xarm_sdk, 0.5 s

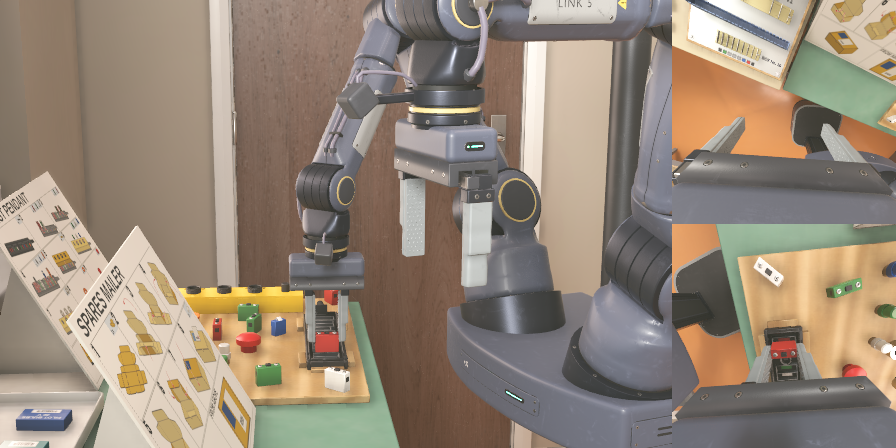R 353 -196 63, 0 0 -100, 95 -30 0, 35. L 449 369 317, 0 0 -100, 0 -100 0, 110. Base. Camera 840 1131 523, -35 -92 -20, -93 36 0
right.set_servo_cartesian([353.1, -196.4, 63.2, -180.0, 0.1, 72.6])
right.set_gripper_position(268)
left.set_servo_cartesian([449.5, 369.1, 317.3, 179.9, 0.1, 0.0])
left.set_gripper_position(850)
base.move(0.0, 0.0, 0.0)

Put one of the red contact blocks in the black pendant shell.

right.set_servo_cartesian([353.6, -196.0, 52.5, -180.0, 0.1, 72.5])
right.set_gripper_position(0)
left.set_servo_cartesian([449.4, 369.0, 317.4, 179.9, 0.2, 0.0])
base.move(-0.2, -0.1, 0.0)
